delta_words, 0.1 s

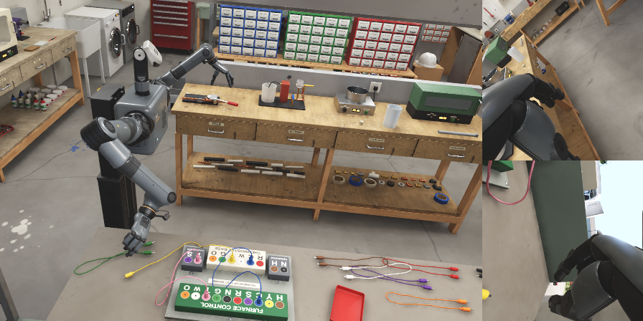R -340 1040 992, -62 71 -34, 26 -22 -94, 9, tips 17 29 123, 25 65 124, 6 44 75, -13 40 67. L -56 826 2186, 0 100 0, -100 0 8, 96, tips 17 13 122, 29 -106 123, 6 -107 125, -18 -107 121. Base. Camera 1185, 4 53 85, 100 -8 0

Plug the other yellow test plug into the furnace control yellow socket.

R left 3 down 53 away 1 tipaway 0 open 1t500500500i500500500m500500500r500500500 L right 0 B500500500
